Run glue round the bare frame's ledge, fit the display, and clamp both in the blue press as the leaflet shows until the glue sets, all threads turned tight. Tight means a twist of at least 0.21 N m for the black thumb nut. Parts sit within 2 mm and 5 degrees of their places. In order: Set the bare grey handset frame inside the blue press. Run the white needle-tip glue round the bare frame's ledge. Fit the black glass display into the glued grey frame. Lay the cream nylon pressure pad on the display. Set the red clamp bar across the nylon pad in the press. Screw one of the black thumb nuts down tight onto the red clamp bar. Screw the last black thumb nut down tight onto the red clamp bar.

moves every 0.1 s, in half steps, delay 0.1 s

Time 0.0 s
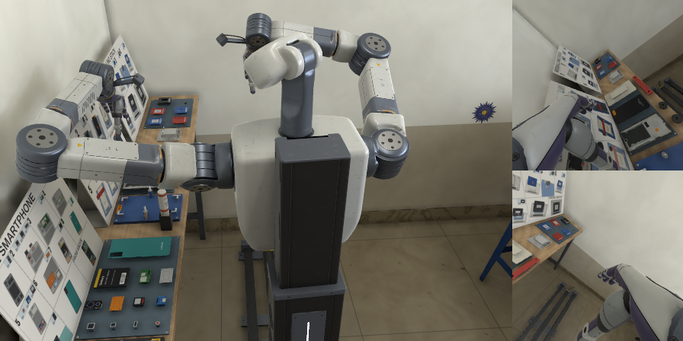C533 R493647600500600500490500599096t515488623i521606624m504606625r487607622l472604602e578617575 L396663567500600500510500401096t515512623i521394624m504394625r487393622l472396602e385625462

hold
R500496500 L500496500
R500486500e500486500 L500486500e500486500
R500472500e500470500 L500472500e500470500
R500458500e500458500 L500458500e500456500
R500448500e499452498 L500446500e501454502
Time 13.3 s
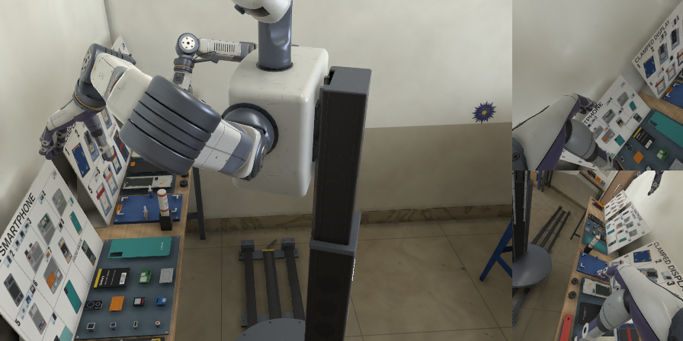C533 R434673595500600499477499403096t515488623i524605624m506606625r490540566l479539560e511639635 L410622453500600500597500478096t515512623i521394624m504394625r487393622l472396602e480566375

B502494554
B501495549
B500496543
B500497535
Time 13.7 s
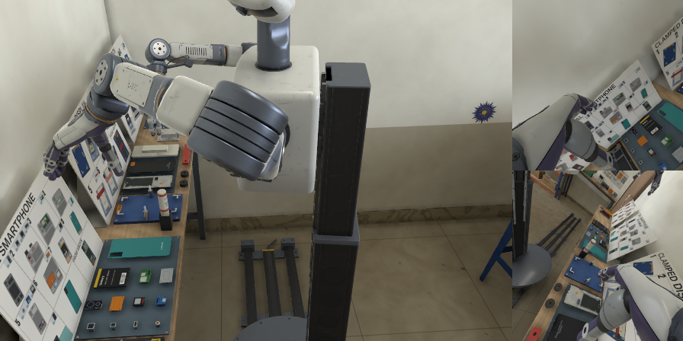C533 R419673583500600499492499400096t515488623i524605624m506606625r490540566l479539560e490639634 L418623439500600500600500493096t515512623i521394624m504394625r487393622l472396602e498566372

B501497528
B501497521
B500498514
B499500507
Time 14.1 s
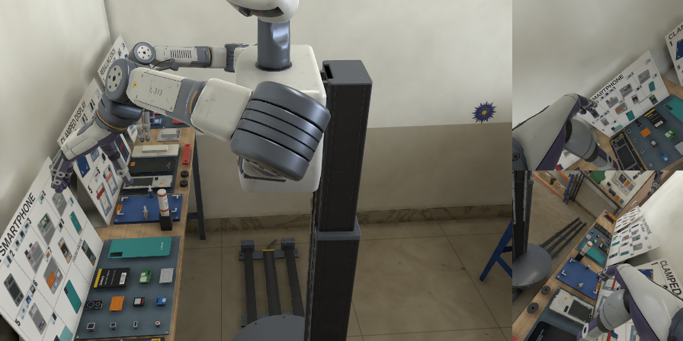C533 R413673576500600499500499400096t515488623i524605624m506606625r490540566l479539560e481639633 L422623432500600500600500501096t515512623i521394624m504394625r487393622l472396602e506566372

hold
hold
hold
hold
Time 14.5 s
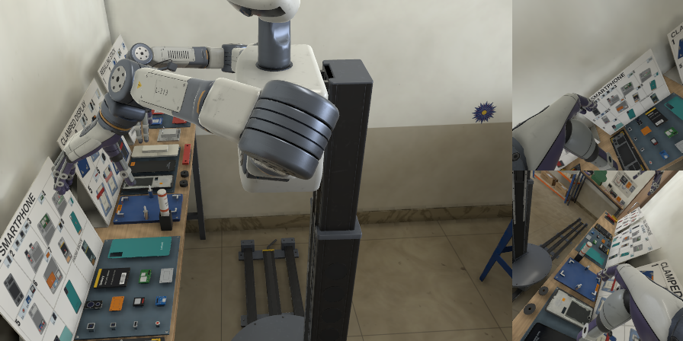C533 R413673575500600499501499400096t515488623i524605624m506606625r490540566l479539560e481639633 L423622431500600500600500501096t515512623i521394624m504394625r487393622l472396602e506566372

hold
hold
hold
hold
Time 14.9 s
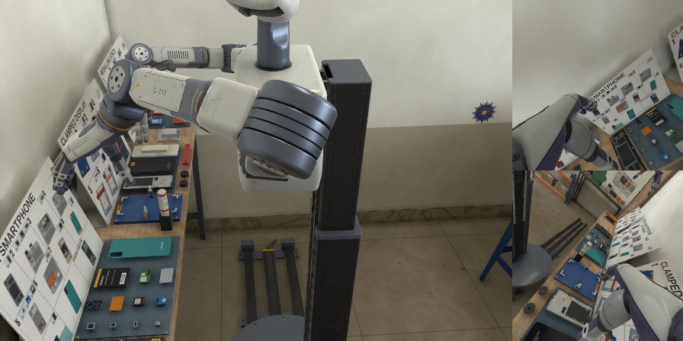C533 R413673575500600499501499400096t515488623i524605624m506606625r490540566l479539560e481639633 L423622431500600500600500501096t515512623i521394624m504394625r487393622l472396602e506566372

hold
hold
R493516498t500503501i500496501m500496500
R486536494t500505501i500493501m500495500
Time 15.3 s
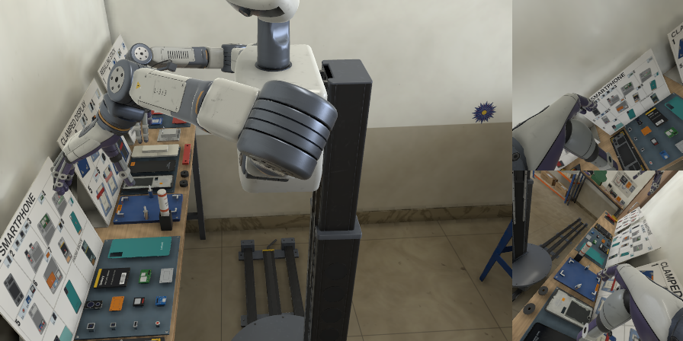C533 R412673575500600499501499400096t515488623i524605624m506606625r490540566l479539560e481639633 L423623431500600500600500501096t515512623i521394624m504394625r487393622l472396602e506566372

R474564489500498500500m500495500
R463584486500496500500t500505501m500495500
R460598485t500510502i500496501m500495500r500501499l500500499
R463604486500496500500t500502500i499500500m500498500r500501500l501500500
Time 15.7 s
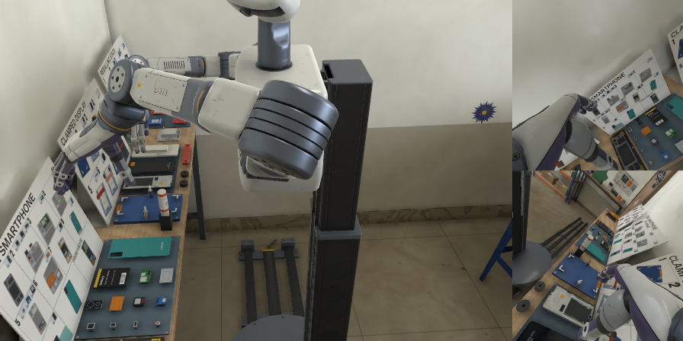C533 R408684573500600498502498400091t515493624i524598625m506601625r490540566l479539560e477646630 L423622431500600500600500501096t515512623i521394624m504394625r487393622l472396602e506566372

R474604489t500509501i500496500m500497500r500500499l500500499
R481596491501498502500t500497499i500502499m500501500r500500501l500500501
R491576497501498502500
R495554497i500503500
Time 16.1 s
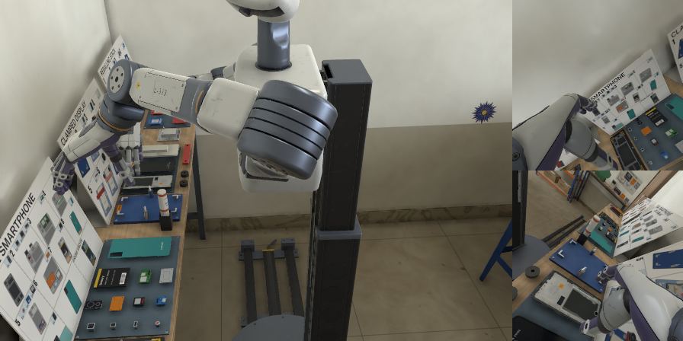C533 R402704571501600498504498400081t515500625i524595626m506597625r490540566l479539559e473656623 L423622431500600500600500501096t515512623i521394624m504394625r487393622l472396602e506565372

R500530500
hold
hold
hold
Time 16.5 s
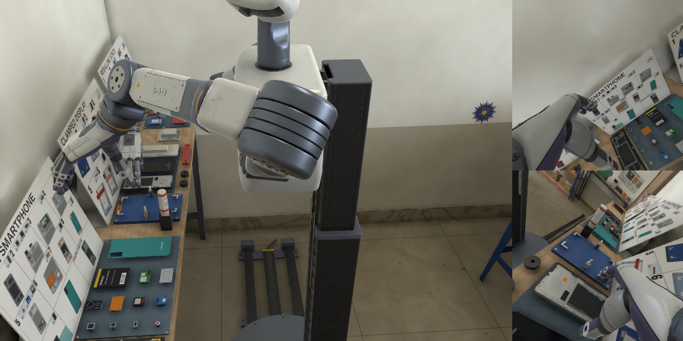C533 R401711570500600498505498400088t515496624i524599625m506599625r490540567l478539560e473659621 L423622431500600500600500501096t515512623i521394624m504394625r487393622l472396602e506566372

hold
R498514499
R498528499
R499534498
